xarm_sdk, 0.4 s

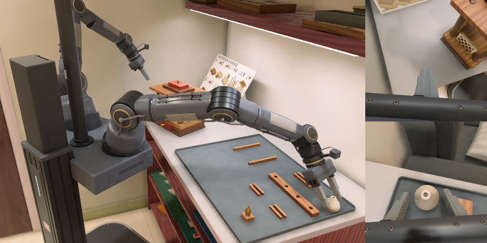R 383 -814 39, -9 -61 -79, -99 14 0, 64. L 528 244 187, 36 -36 -86, -76 -65 -4, 0. Base. Camera -566 -1025 707, 67 61 -42, 68 -73 1
right.set_servo_cartesian([382.9, -814.5, 39.5, 179.9, -37.9, -98.2])
right.set_gripper_position(497)
left.set_servo_cartesian([528.2, 244.1, 187.3, -177.1, -30.1, -50.7])
left.set_gripper_position(0)
base.move(0.0, 0.0, 0.0)

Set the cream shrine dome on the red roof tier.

right.set_servo_cartesian([382.8, -814.1, 23.2, 179.9, -37.9, -98.2])
left.set_servo_cartesian([528.1, 244.0, 187.4, -177.2, -30.1, -50.7])
